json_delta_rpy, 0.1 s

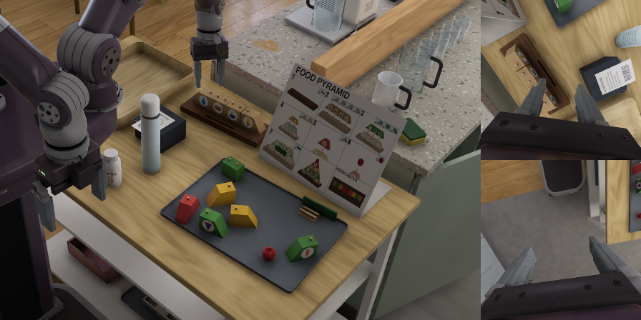R 341 -71 432, 0 0 -100, 0 100 0, 94. L -3 624 179, 14 -9 -99, -56 -83 0, 52. Base. Camera 1055 -531 1284, -47 59 -66, 74 67 7

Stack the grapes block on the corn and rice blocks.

{"left": {"position": {"x": 12.8, "y": -14.3, "z": 2.4}, "rotation": {"roll": 0.0, "pitch": 0.1, "yaw": -7.2}}}
